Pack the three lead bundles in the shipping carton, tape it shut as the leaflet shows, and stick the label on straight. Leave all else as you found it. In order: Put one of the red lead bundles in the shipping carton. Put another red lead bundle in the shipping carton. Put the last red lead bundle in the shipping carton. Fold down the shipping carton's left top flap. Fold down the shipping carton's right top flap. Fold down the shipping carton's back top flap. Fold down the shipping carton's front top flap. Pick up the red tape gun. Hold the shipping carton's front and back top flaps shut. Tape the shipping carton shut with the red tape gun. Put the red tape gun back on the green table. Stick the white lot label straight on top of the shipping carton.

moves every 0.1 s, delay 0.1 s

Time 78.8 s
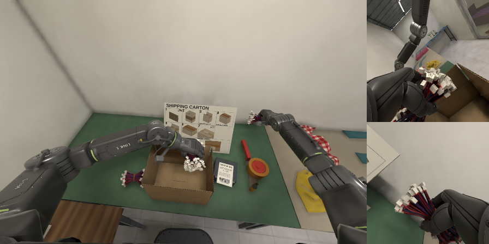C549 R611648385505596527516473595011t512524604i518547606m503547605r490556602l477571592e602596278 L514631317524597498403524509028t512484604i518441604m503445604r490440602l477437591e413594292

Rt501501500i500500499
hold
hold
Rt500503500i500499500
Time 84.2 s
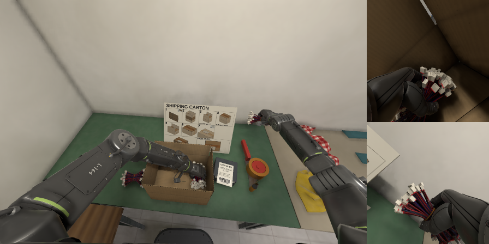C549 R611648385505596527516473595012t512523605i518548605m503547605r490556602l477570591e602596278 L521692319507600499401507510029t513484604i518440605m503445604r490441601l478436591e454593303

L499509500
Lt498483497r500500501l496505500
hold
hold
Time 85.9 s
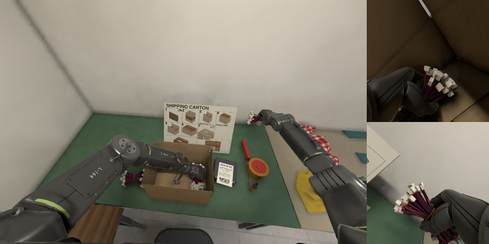C549 R611648385505596527516473595012t512523605i518548605m503547605r490556602l477570591e602595278 L521694319508600500401508510030t513484604i518439605m503445604r490444602l479435591e454595302

Lt500501500i500498500m500497500r500497500l499498500
Lt500501500i500498500m500497500r500497500l500497500
Lt500505500i500494500m500493500r500494500l499493500
Lt499509500i500490500m500488501r500489500
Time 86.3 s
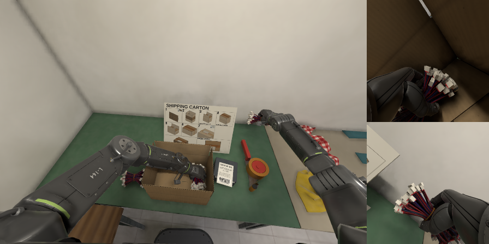C549 R611648385505596527516473595012t512523605i518548605m503547605r490556602l477570591e602595278 L521694319508600500401508510034t513486604i518437605m503442604r490441602l478432591e454595302

Li500492500l499498501
Lt499502500i500497500m500492501r500493500l499499501
Lt500499500m500495500
Lm500496500
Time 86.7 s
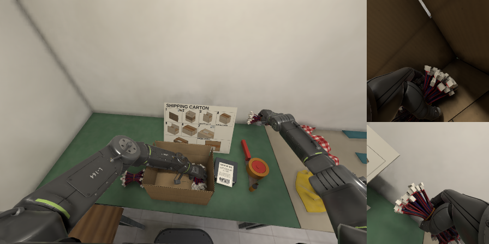C549 R611648385505596527516473595012t512523605i518548605m503547605r490556602l477570591e602595278 L521694319508600500401508510052t513494604i518428605m503431605r490431602l477427592e454595302

hold
hold
Ll500499499
hold
L499499499l500501500
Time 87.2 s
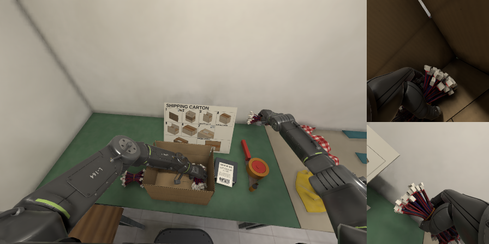C549 R611648385505596527516473595012t512523605i518548605m503547605r490556602l477570591e602595278 L521694319508600500401508510051t513493604i518429605m503428605r490429602l477426591e454595302

L499492499
L499483499499500501500
L499471499m500501500
L498461499
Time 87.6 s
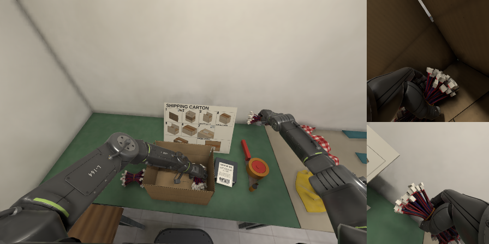C549 R611648385505596527516473595012t512523605i518548605m503547605r490556602l477570591e602595278 L521691319507600500401507510052t513493604i518429605m503428605r490429602l477427592e453593303

L497450499500500500500
L494442498500500499500
L492435497499501497500
R497499497 L490432497499500494500
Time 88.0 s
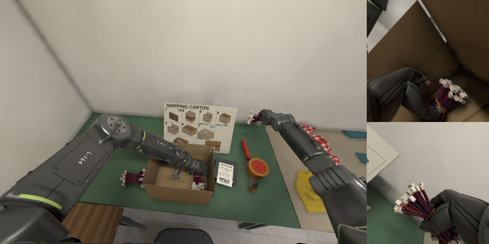C549 R611648385505596527516473595012t512523605i518548605m503547605r490556602l477570591e602595278 L520675319507600500401507510051t513492604i518429605m503428605r490429602l477427592e449580310

R487494489500497500500 L488429496498500492500
R475488479500493500500 L486428496498500489500
R462481469501489500500 L483427493497499486500
R454478462500486500500 L480430489496497481500
